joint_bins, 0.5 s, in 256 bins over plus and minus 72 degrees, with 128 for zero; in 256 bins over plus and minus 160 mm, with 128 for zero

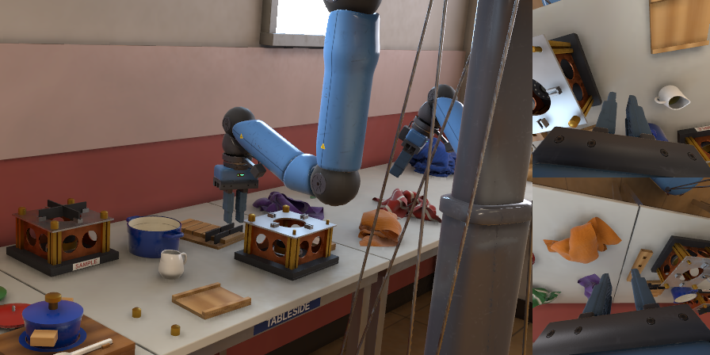R joints 12 -9 130 21 -104 -46, 417 -211 229, 32 28 -91, -67 74 0, 34. L joints 13 -6 115 0 -108 -15, 382 284 143, 0 -1 -100, 4 100 -1, 19. Torso joints 781. Base. Camera -1047 978 613, 86 -46 -23, -46 -89 7

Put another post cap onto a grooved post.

128 128 128 128 128 128 91 168 125 128 128 131 43 65 128 128 128 128
